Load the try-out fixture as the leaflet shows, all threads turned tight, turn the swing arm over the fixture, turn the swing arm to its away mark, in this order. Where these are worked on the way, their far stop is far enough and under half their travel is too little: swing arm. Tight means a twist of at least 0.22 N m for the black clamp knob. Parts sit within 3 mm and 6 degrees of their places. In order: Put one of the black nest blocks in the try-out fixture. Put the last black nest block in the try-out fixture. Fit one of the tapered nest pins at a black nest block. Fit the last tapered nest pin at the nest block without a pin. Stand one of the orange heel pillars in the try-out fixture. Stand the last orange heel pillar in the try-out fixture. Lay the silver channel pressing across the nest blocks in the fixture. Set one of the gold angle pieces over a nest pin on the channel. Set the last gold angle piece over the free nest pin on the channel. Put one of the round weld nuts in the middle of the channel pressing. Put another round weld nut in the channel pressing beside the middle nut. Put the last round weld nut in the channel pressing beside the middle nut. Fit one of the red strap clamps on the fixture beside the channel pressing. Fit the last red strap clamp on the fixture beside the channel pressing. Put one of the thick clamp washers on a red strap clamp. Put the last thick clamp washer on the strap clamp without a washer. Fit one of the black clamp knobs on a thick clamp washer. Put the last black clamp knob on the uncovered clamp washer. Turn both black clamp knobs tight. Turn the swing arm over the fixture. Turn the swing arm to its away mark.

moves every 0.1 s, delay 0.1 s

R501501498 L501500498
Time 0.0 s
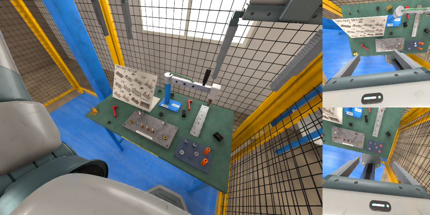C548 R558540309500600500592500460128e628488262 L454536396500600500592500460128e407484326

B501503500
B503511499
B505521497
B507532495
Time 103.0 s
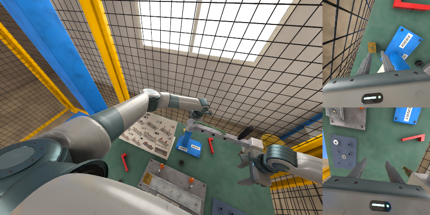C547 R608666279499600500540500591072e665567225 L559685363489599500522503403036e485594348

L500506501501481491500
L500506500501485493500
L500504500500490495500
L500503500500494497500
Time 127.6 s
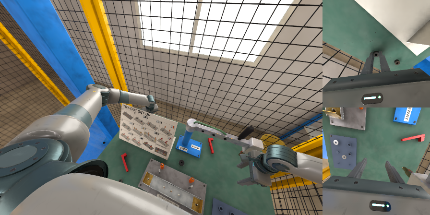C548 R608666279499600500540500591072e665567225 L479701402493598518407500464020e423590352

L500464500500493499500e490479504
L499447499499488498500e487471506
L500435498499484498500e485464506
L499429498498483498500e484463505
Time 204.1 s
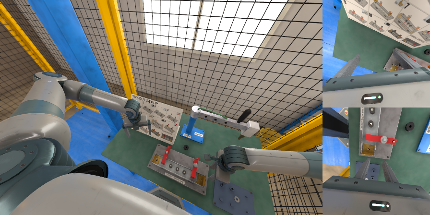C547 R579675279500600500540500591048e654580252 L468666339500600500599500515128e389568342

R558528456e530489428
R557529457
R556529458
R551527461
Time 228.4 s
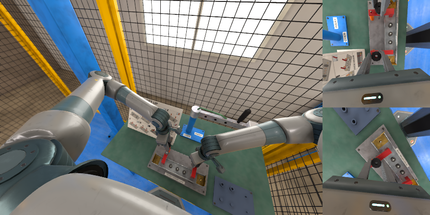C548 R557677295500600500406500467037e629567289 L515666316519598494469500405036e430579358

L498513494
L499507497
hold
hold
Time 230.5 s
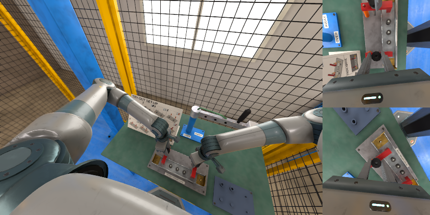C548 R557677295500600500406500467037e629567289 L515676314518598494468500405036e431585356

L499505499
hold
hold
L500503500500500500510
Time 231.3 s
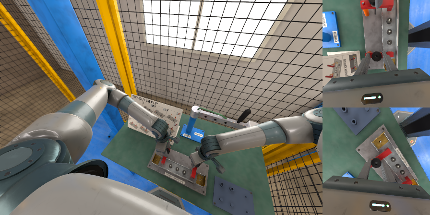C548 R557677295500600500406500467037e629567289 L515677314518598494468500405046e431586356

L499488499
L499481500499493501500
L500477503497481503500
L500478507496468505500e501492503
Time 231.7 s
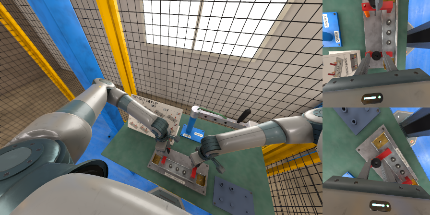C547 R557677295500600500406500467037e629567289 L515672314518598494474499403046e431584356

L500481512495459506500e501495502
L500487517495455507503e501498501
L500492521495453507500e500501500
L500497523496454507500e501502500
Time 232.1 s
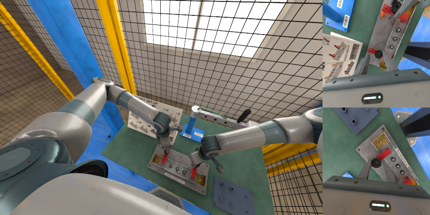C547 R557677295500600500406500467037e629567289 L515667319513599496520493402049e431583357

L501499522496456506500
L501501516497459505500
L500502506498461505500
L498502495499461505500
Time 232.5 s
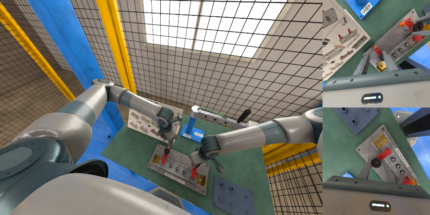C548 R557677295500600500406500467037e629567289 L515667325509600497563492422049e431585356

L498502485499459505500
L497502479499456505500e513519495
L497502477500455505500e514520495
L496504478500458505500e514519494
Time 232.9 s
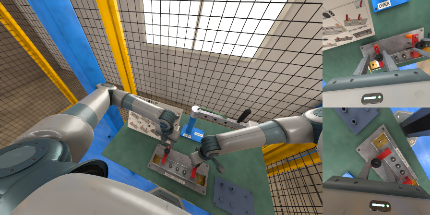C548 R557677295500600500406500467037e629567289 L515667320504600499591496459049e435592354

L497505481500464504500
L498505486501472503500
L498505491501480502500
L499505494501487501500
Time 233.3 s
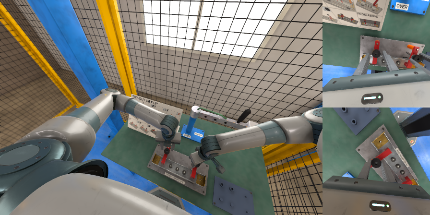C547 R557677295500600500406500467037e629567290 L514669315500600500600500492049e438598352

hold
L499502498500497500500
hold
hold
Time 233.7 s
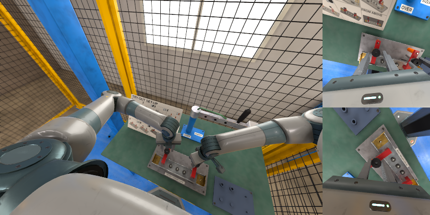C547 R557677295500600500406500467037e629567290 L514669315500600500600500498049e438599352

hold
L499506500
L499511500
L499517499
L499520499
L499520499
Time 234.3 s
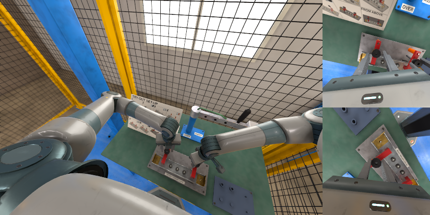C548 R557677295500600500406500467037e629567290 L514672315500600500600500498049e437601350

L499517499
hold
hold
hold
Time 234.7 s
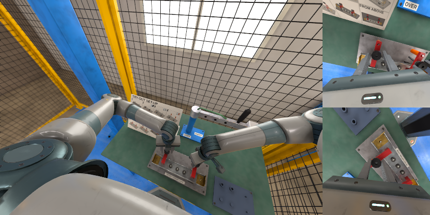C548 R557677295500600500406500467037e629567290 L513677315500600500600500498049e437603349

hold
L500501499500500500460
L500501499500500500460
L499501499500500500464
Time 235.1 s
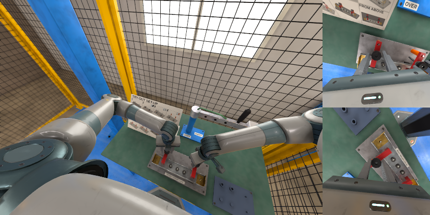C547 R557677295500600500406500467037e629567290 L514677315500600500600500498036e437603349

hold
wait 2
R499503499500515500500 L499501499500515500500
R499503499500531501500 L499501499500531500500e506483510
R499503499500550501500 L499501499500551500500
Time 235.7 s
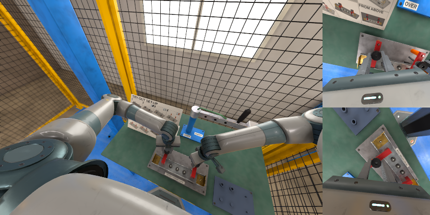C548 R557677295500600500404500473037e630569288 L514677315500600500600500491036e438602350

R499503499500563500500 L499501499500564500500
R499503499500571500500 L500501499500572500500
R499503499501574500500 L499501499500575500500e515467515
R499503499501575500500 L499501499500577500500
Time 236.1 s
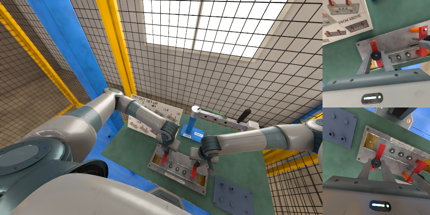C548 R557677295500600500407500537037e634578282 L514677315500600500572500431036e441593354

R499503499501576500500 L499501499500577500500
R499503499500576500500 L499501499500577500500e519464513
R499503499500576501500 L499501499500577500500
R499503499500576501500 L499501499500577501500
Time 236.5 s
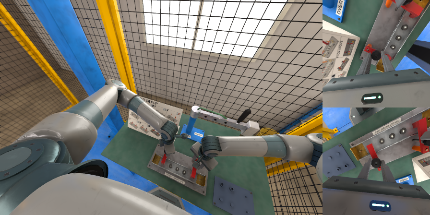C548 R557677295501600500463500593037e636589275 L514677314500600500497500400036e447582359

R499503499500576500500 L499501499500577501500
R499503499500576500500e500530479 L499501499500577500500e526463508
R499503499501576500500 L499501499500577500500
R499503499501576500500 L499501499500578500500
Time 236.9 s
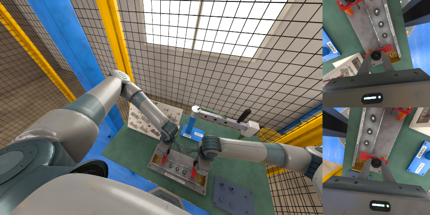C548 R557677295500600500543500590037e636599268 L514677314500600500424500435036e454572361

R499503499501576500500 L499501499500578500500
R499503499500576500500e495530479 L499501499501578500500
R499504499500576500500 L499501499501577500500
R499504499500576500500 L500501499500577500500e539459497
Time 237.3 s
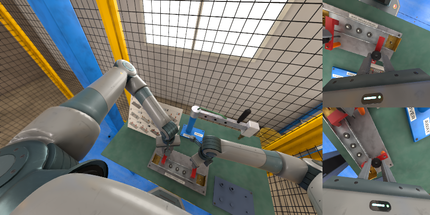C548 R557677295500600499595500531037e634609262 L514677314500600500401500515036e464561362

R499504499501577500500 L499501500500575500500
R499504499500577500500 L499501500500568500500e524476497
R499504499500576500500e486532479 L499501500500558500500e505493499
R499504499500576500500e485532480 L499501500500543500500e491507502
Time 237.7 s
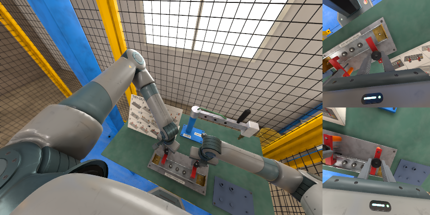C547 R557678295500600500587500451037e630619255 L513678315500600500441500581036e472553361

R499504499500575500500e485529481 L499501500500529500500e486511502
R499504499500568500500e490518488 L499501500500516500500
R499504499500557500500e492512492
R499504499500542500500e494508495
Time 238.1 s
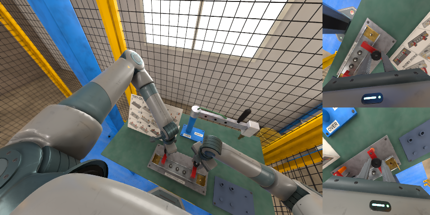C547 R557677295500600500528500404037e627626250 L514677315500600500470500595036e469556361

R499503499500529500500
hold
R499503499500508500500
hold
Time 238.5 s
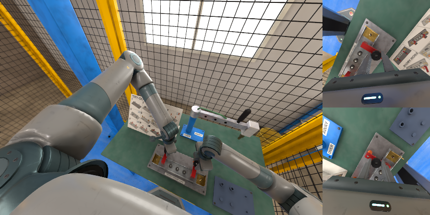C547 R557677295500600500497500400037e626628249 L514677315500600500471500596036e469556361

hold
hold
R499504499500500500510 L500501499500500500511
hold
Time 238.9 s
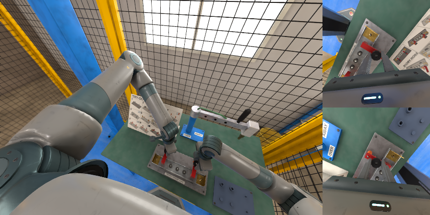C547 R557677296500600500495500400038e625628249 L514677315500600500471500596038e469556361

L500501499
hold
R500500498500498500500 L499501499501497499500e494502501
R500500498500485500500 L499501498501484499500e473525502
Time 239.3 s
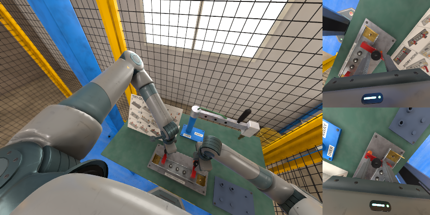C548 R557678295500600500495500400047e625628248 L514677315500600500471500596047e469556361

R500500499500469500500 L499501498500468500500e458541502
R499500500500450500500 L498502499500448500500
R499500500500437500500 L498501501500434500500
R499500500500429500500e516467524 L498501500500425500500
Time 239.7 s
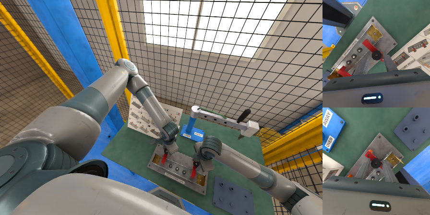C548 R557678295500600500530500405047e629623252 L514677315500600500438500579047e457569361

R500500499500425500500 L499501499500422500500
R501500499500424500500 L500501499501421500500
R501500498500423500500 L500501499501420500500
R500501499500423500500e511465524 L499501500501420500500
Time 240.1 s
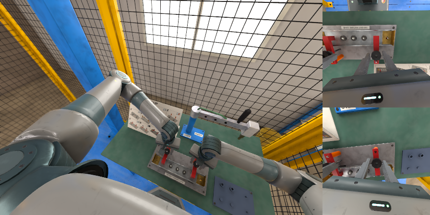C548 R557678295500600500590500456047e633613259 L514677314500600499400500506047e448581359

R500500499500423500500 L499501499500420500500
R500500499499423500500 L499501499500420500500
R500500499499424500500 L499501499500420500500
R500500499500424500500e503466523 L499501499501419500500
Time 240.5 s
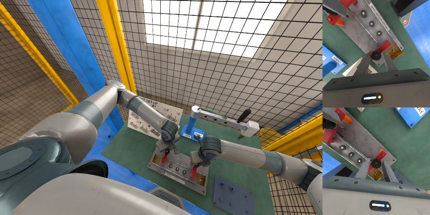C548 R557678295500600500593500538047e636602266 L514677314500600499431500428047e442592355

R500500499500423500500 L500501499501419500500
R500500499500423500500 L500501499501420500500e488529485
R500500499500424500500 L500501499500420500500
R500501499500427500500 L499501500500424500500e492521487
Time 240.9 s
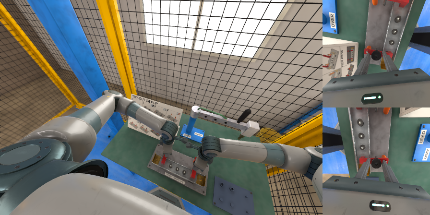C548 R557678295500600500534500594047e636592273 L514677314500600500512500401047e437602350

R500501499500431500500 L499501499500428500500
R500500499500431500500 L499501499500428500500e493520487
R500500499500429500500e494464522 L500501499500426500500
R500500499500432500500 L500501499500423500500
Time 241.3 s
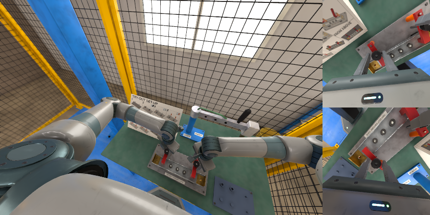C548 R557678295500600500459500591047e635583279 L514677315500600500580500440047e435609345

R500500499500439500500 L500501499501421500500
R500500499500452500500 L499501499501426500500
R500500499500466500500 L499501499501435500500e496525480
R500500499500479500500 L499501499500449500500
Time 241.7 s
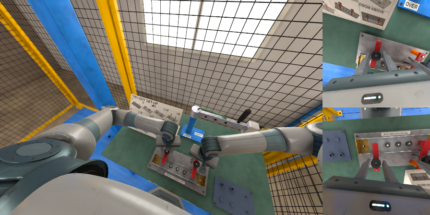C548 R557678295500600500413500549047e633575284 L514677314500600500598500518047e433619338

R500501499500489500500 L500501499500464500500
R500501499500495500500 L500501499500478500500
R500501499500498500460 L500501499501488500460
R500501499500499500460 L500501499501495500460
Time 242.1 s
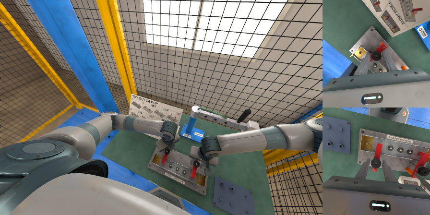C548 R557678295500600500407500536044e632574285 L514677315500600500584500555046e432623335

R499501499500500500463 L500501499500498500463
hold
hold
R499501499500509500500 L500501499500510500500
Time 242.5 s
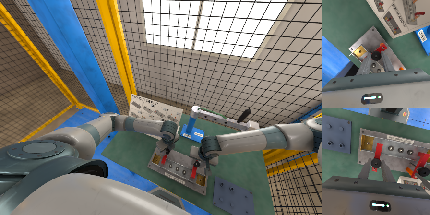C548 R557678295500600500407500536037e632574285 L514677315500600500582500557037e432623334

R499501499500524500500 L500501499500525500500
R499501499500543500500 L500501499500545500500e503479518
R499501499500559500500 L500501499500561500500
R500501499500569500500 L500501498500572500500
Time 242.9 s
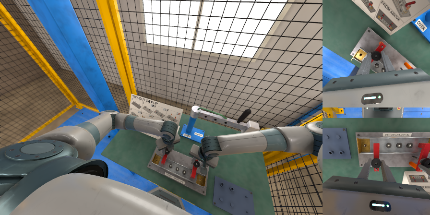C548 R557678295500600500425500566037e634579282 L514677315500600500597500522037e433618338

R500501499500575500500 L500501498500577500500e507466526
R500501499500577500500 L499501498500580500500
R500501499500578500500 L499501498500580500500
R500501499500578500500e503530479 L499501498500581500500
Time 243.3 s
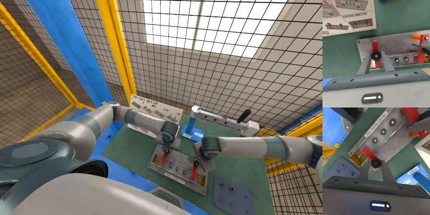C548 R557678295500600500498500600037e636590275 L514678315500600500581500442037e435608346

R500501499500577500500 L499501499500581500500
R500501499500577500500 L499501499500581500500e512465521
R500501499500577500500 L498501499500580500500
R500501498500577500500 L498501499500580500500
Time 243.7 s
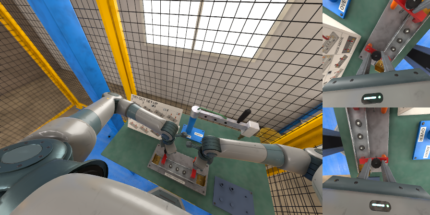C548 R557678295500600500573500569037e636599268 L514677315500600500507500400037e439598352

R500501498500578500500e496529479 L498501499500580500500e516464517
R499501498500578500500 L498501500500581500500
R499501498500577500500 L498501500500581500500
R499501498500577500500 L498501500500581500500
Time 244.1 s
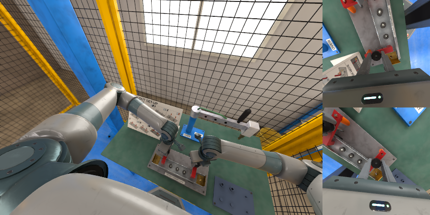C548 R557678295500600500600500491037e634609261 L514677314501600500428500431037e444588357

R499501498500577500500e490529479 L499501500501580500500
R499501498500577500500 L499501500501580500500
R499501498500577500500 L499501501501580500500
R499501498500572500500 L499501501501581500500e529460508
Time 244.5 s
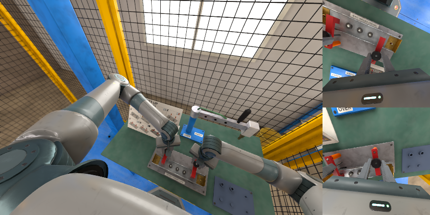C548 R557678295500600500560500420037e631619254 L514678314500600499401500511037e450577360

R499501498500563500500 L500501501501581500500
R499501498500549500500e489518488 L500501501501575500500e522471504
R499501498500534500500 L500501501501566500500e511485502
R499501499500520500500 L500501500501551500500e498499501
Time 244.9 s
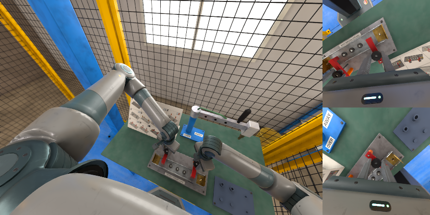C547 R557678295500600500504500400037e626627249 L513678314500600499441500581037e458568362

R499501499500510500500 L500501500501536499500
L500501500500521499500e494502500
hold
hold
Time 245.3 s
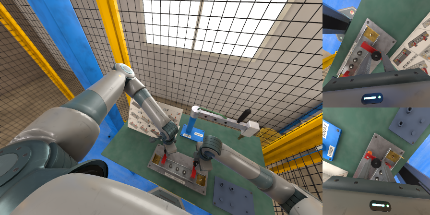C547 R557678295500600500495500400037e626627248 L513678315500600500469500595037e457569362

hold
hold
R499501498500500500510 L501501500501500500510
hold
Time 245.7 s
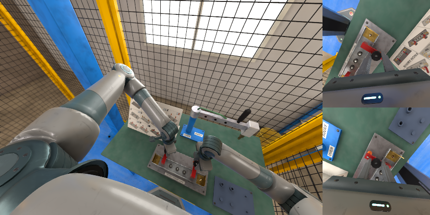C547 R557678295500600500495500400039e626627249 L513678315500600500470500596037e457569361

hold
hold
hold
R500500499500491500500 L499501498500491499500
R500500500500476500500 L499501499500476499500
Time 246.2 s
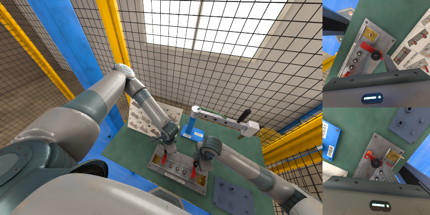C548 R557678295500600500497500400047e626627248 L514678315500600500469500595047e457569361

R500500500500457500500 L499501499500457500500
R499501500500441500500 L499501499500441500500
R499501499500431500500e517468523 L500501499500431500500
R500501499500426500500 L500501499500426500500
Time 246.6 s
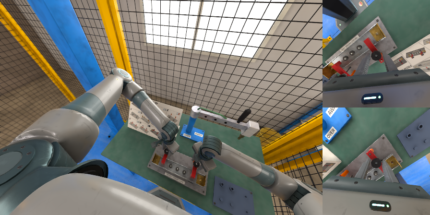C548 R557678295500600500549500413047e630621253 L514678314500600500424500565047e451577360

R500500499500424500500 L500500499500424500500
R500500499499424500500 L499501500500424500500
R500500499499423500500e511466524 L499501500501423500500
R500501499500423500500 L499501500501423500500
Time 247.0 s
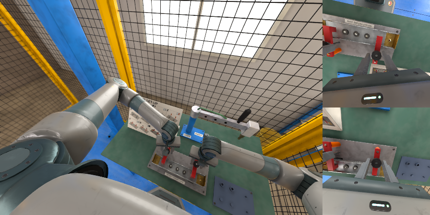C548 R557678295500600500597500478047e634611260 L514678315500600499401500488047e444587357

R500501499500423500500 L499501499501423500500
R500501499500423500500e506465523 L499501499500423500500
R500500499500423500500 L499501499500423500500
R500500499500423500500 L499501499500423500500
